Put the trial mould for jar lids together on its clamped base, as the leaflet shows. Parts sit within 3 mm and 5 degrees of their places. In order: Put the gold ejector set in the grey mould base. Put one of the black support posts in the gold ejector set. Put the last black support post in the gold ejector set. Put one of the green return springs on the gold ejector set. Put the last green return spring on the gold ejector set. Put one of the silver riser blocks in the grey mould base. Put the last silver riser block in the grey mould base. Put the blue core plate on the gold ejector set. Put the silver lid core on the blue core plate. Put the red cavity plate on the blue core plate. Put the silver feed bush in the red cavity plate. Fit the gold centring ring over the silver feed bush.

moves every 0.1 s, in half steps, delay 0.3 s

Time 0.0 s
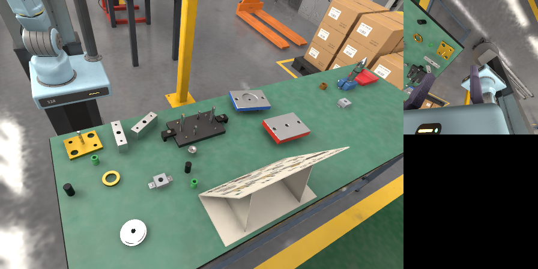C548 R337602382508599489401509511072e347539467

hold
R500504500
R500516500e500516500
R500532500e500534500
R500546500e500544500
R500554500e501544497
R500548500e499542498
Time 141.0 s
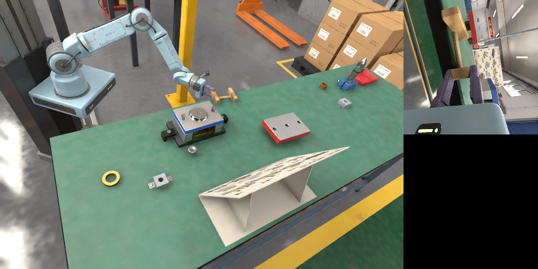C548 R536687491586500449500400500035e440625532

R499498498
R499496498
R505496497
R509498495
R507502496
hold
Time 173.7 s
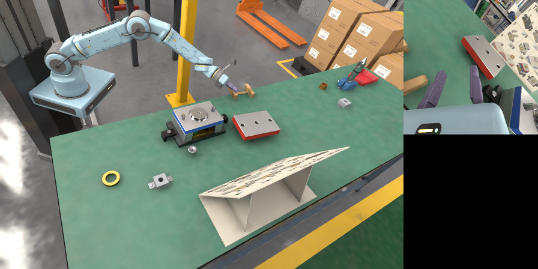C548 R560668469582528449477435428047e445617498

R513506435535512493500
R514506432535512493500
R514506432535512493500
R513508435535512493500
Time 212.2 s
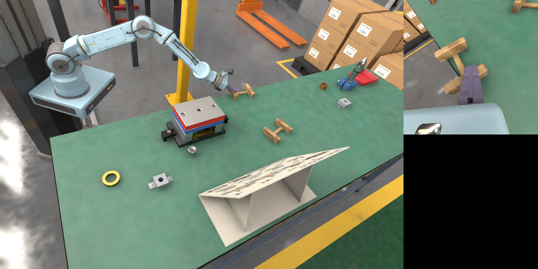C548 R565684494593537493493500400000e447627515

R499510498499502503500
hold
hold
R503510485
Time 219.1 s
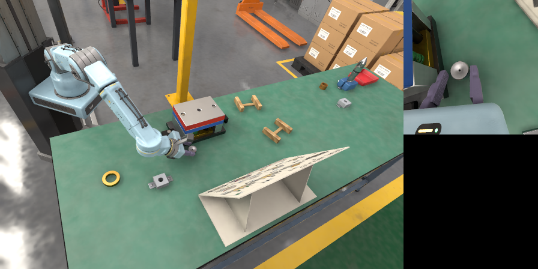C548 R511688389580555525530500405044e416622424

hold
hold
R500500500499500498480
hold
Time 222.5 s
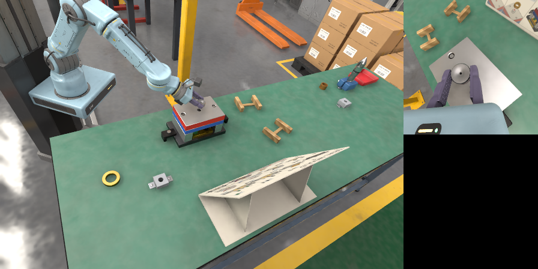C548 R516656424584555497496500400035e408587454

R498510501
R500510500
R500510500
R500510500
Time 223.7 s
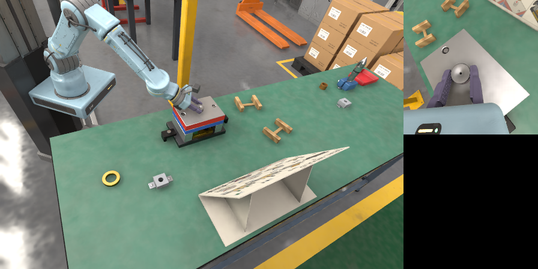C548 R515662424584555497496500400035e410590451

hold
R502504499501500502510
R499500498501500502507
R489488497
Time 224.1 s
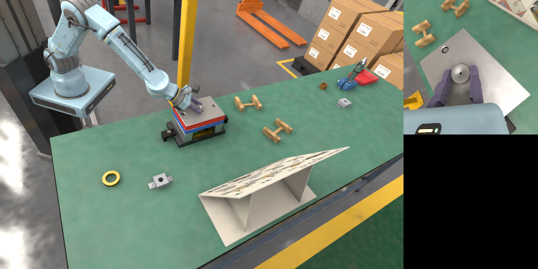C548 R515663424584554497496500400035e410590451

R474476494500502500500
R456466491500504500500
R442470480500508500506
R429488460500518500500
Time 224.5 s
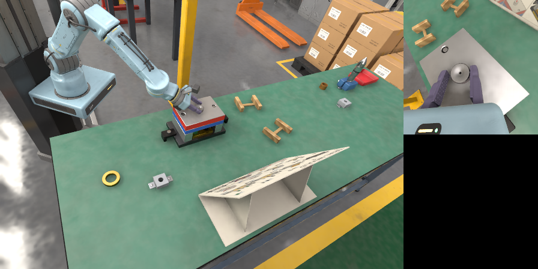C548 R514662423584555497496500400042e409589451

R421512444501528502511
R420522437501530502500
R418522434500532500505
R416520435500532500500
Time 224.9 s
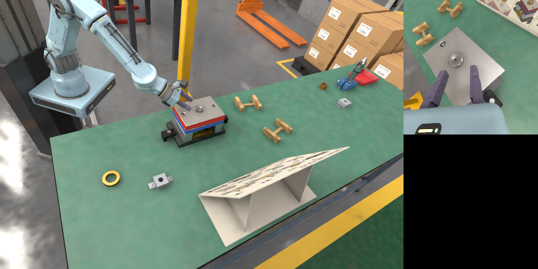C548 R502656418583554491489500401047e400582454

R417522437501532502505
R419522436501530502500
R419520436499530503504
R416520435499532503500
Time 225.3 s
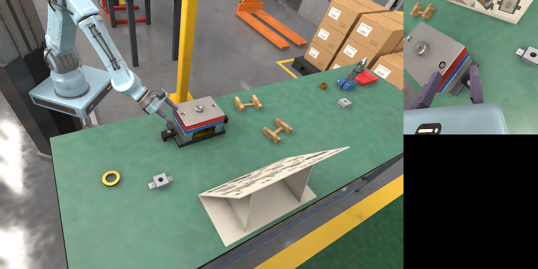C548 R484661404579555472466501406058e397579458

R418522438500532500500e498502492
R418526438500532500500
R416530438501532502505
R418534438501530502500
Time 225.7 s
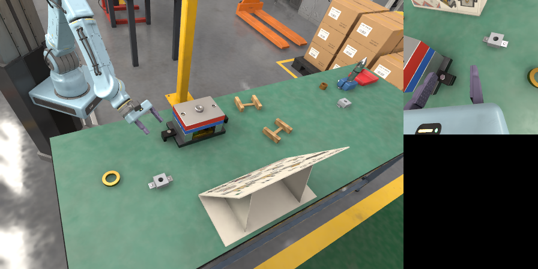C548 R466665390569556454445500417067e396578458

R419536440501530502500
R418538438501530502500
R423540443500528500500
R432546442500526500500
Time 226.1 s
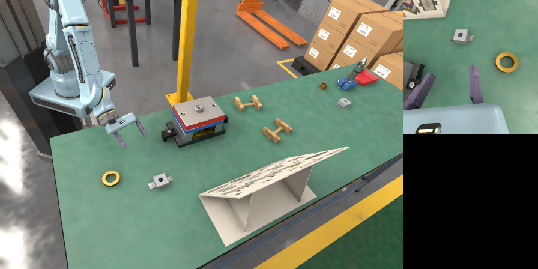C548 R448672377557556440427501431072e397580455

R451550452501522502500
R476548466e520536463
R495540480500504500500e514530469
R502524492
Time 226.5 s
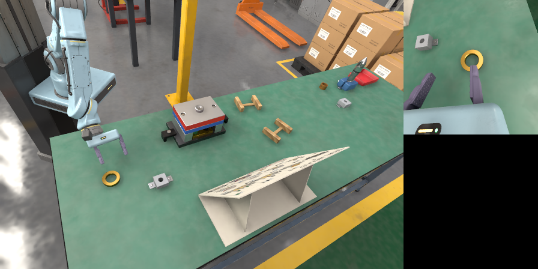C548 R432681364543557430414501448072e401586448

hold
hold
hold
R502500499
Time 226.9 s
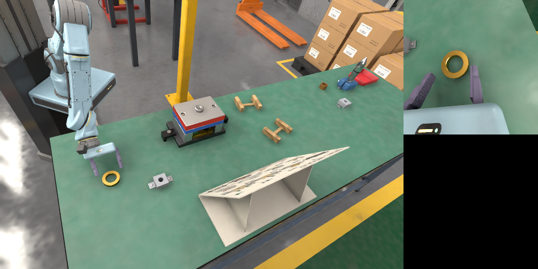C548 R429689359538558428412501453072e405592442

R502502496
R505504493
R504504491
R504504491
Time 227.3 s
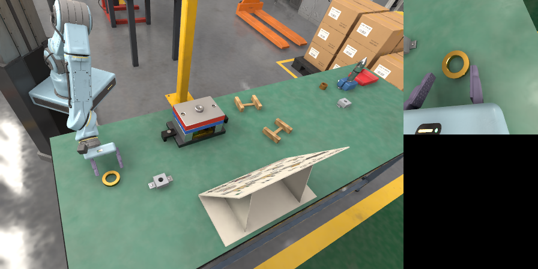C548 R429689358539557428412501453072e405592442

R504506491
R507506492498500501500
R505506493
R505504493
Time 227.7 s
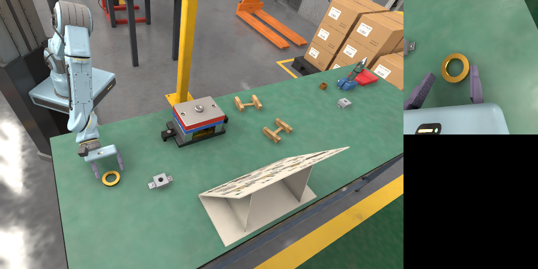C548 R430690357539557428412501453072e406594441

R504506491
R507506492500500500496
R505506493
R505504493
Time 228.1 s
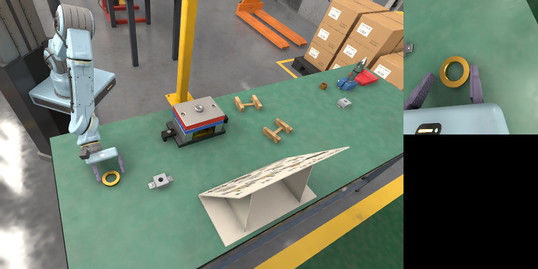C548 R431691355538557427412500453072e407595440

R502504496
hold
R500500500
R500500500500500500480
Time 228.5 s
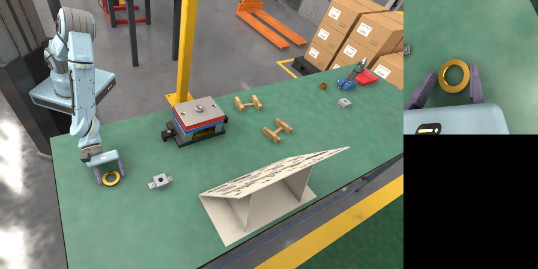C548 R432692353538557427412500453068e408597438

hold
hold
hold
hold
hold
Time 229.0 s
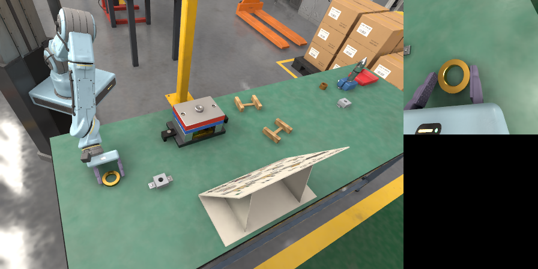C548 R432693353538557427412500453061e408597438

hold
hold
R503476505500498500500
R511452515500494500500
R528440541500484500500
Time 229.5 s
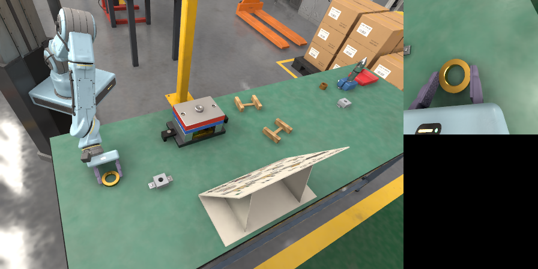C548 R432693353538557427412500453058e408597438

R546444568502474499500
R554446582501470497500e462450543
R558448584500468500500e461454541
R564452583500466500500
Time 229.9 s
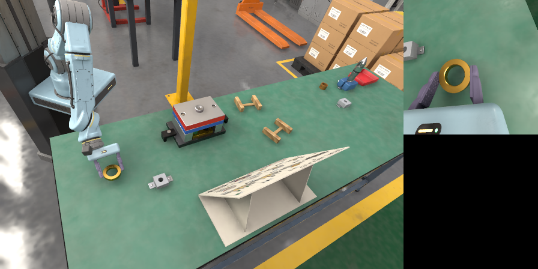C548 R435685357542557430415500448058e404591443

R570454582500464500500
R576458581500462500500
R580462579500462500500
R584466574502462499500
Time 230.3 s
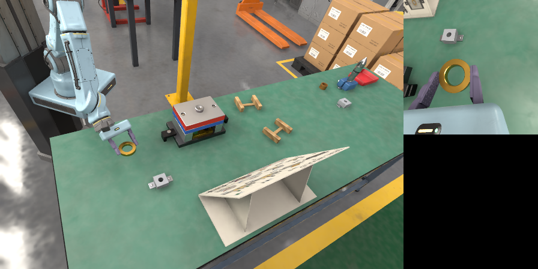C548 R448674375558557442429500430058e397581452

R589470571502462499500
R592472564500462500500
R597474564500460500500
R598474559502462499500
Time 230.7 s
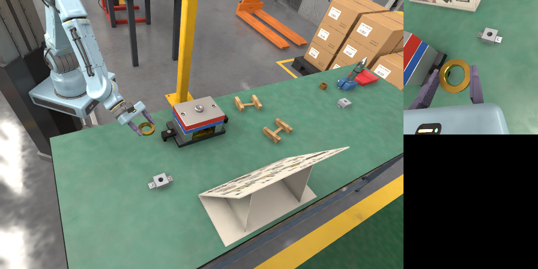C548 R465665392571557460451499413058e393577457

R600474553502464499500
R600474549500466500500
R599476547499468498500
R599478547502468499500
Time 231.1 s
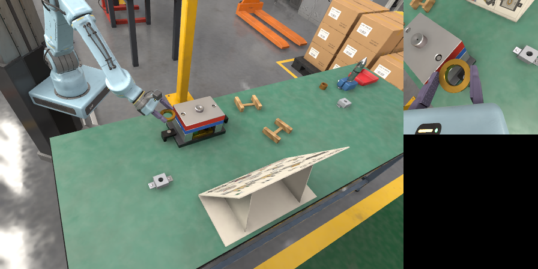C548 R485660406580558482478500402058e394579454

R591484542502470499500
R565500529500478500500
R535518517500488500500
R513514506
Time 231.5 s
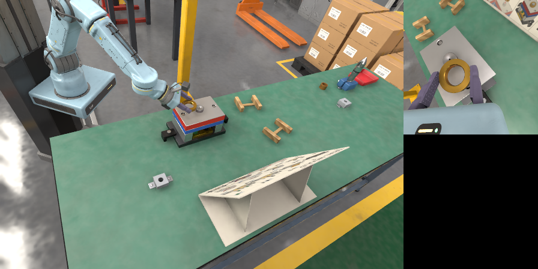C548 R507655417582558502503500400058e404585452

hold
hold
hold
hold
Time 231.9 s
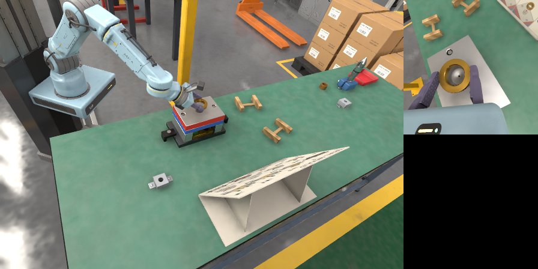C548 R516656421581558511514500401058e411591451

R497504499501500497500
R497508499
R497510499
R498510501502500499500
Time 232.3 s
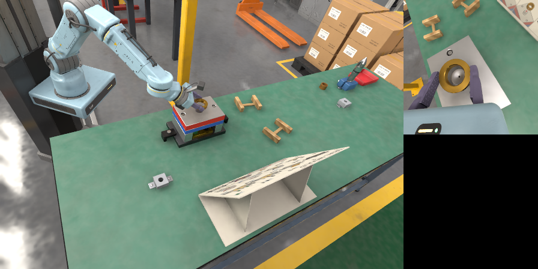C548 R516656421581558511514500401058e411591451

R498510501
R499510498
R500510500
R500510500
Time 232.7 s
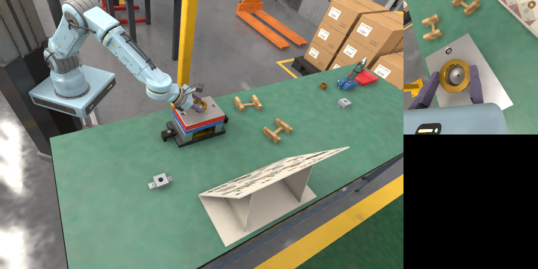C548 R516659421582556511514500401058e411591449

R498510501
R498508501
R500510500
R500508500
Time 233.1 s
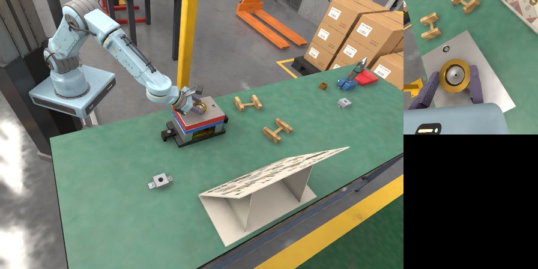C548 R516661421582556511514500401058e411592448

R500506500
R500508500
R500510500
R500512500
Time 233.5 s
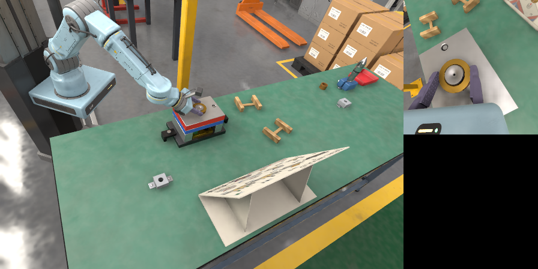C548 R516663421582556511514500401058e412593448

R500500500
hold
hold
hold
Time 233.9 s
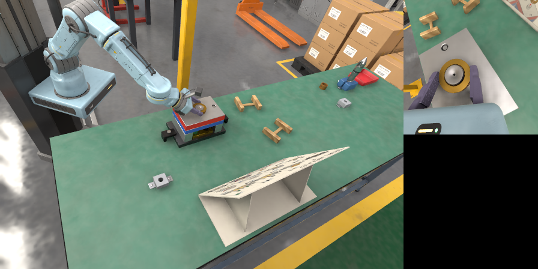C548 R516663421582556511514500401058e412593447

hold
hold
R500500500500500500510
R500500500500500500507
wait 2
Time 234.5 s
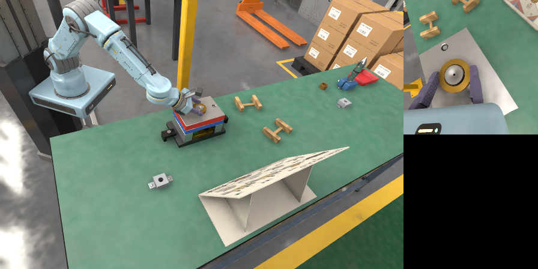C548 R516663421582556511514500401058e412593448

R496498500
R484484496
R472466491
R460446491
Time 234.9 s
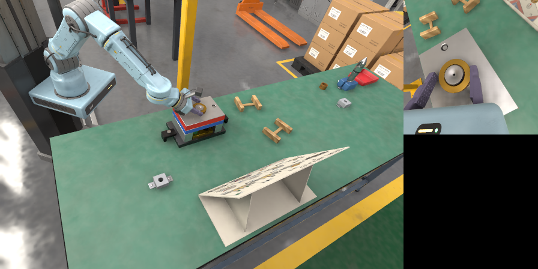C548 R516663421582556511514500401066e412593448

R456434491500500500506
R459424493
R465424495
R472434495
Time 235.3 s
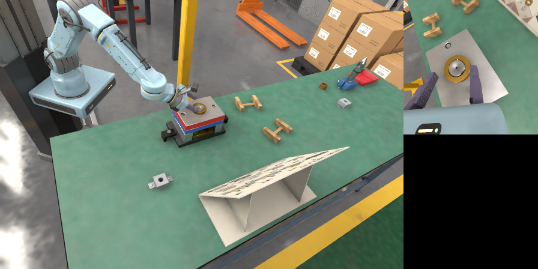C548 R510656420582556511514500401066e406588449

R480454498
R493480500
hold
hold
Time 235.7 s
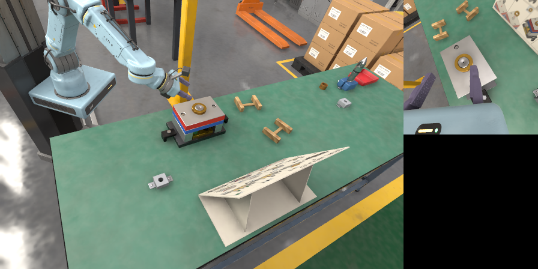C548 R502640418582556511514500401072e398581455

R500500500
hold
hold
hold
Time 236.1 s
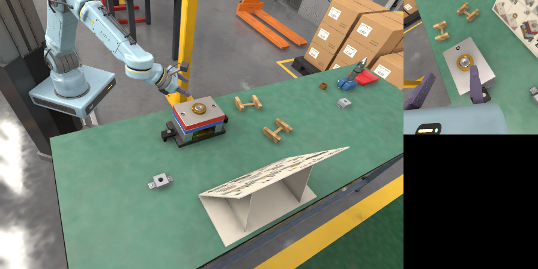C548 R501637418582556511514500401072e397580456

hold
hold
hold
hold
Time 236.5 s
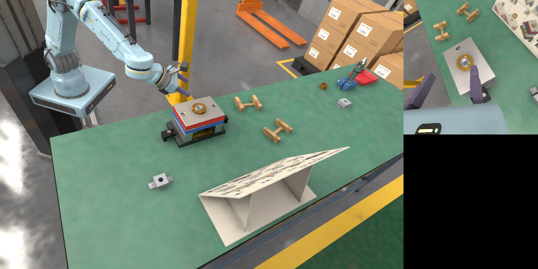C548 R501637418582556511514500401072e397579456

hold
hold
hold
hold
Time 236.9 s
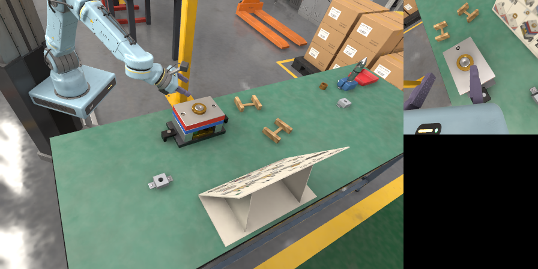C548 R501637418582556511514500401072e397579456

done
